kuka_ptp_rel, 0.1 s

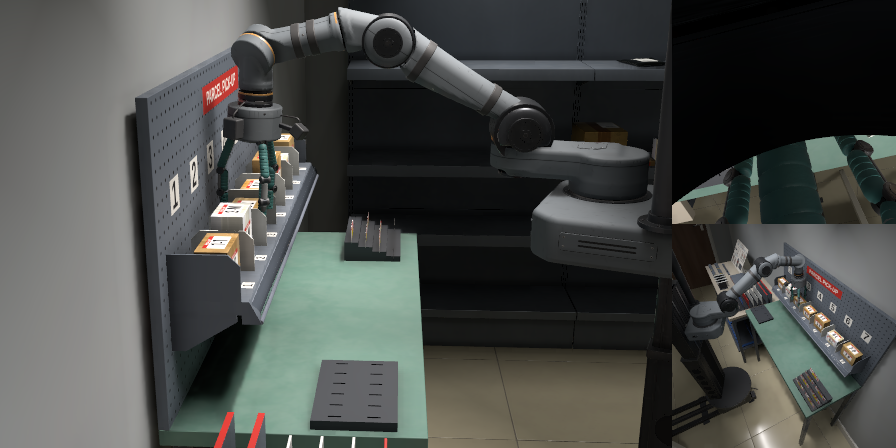R joints -6 -16 50 53 -25 87 -55, 676 203 251, 6 3 -100, 78 -62 3, 89. Torso joints 827. Camera -175 1602 706, 42 -86 -29, -90 -43 -1

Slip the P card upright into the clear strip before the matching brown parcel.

PTP_REL {A1 -0.34, A2 0.58, A3 -1.04, A4 -1.04, A5 -1.05, A6 2.66, A7 -1.31}
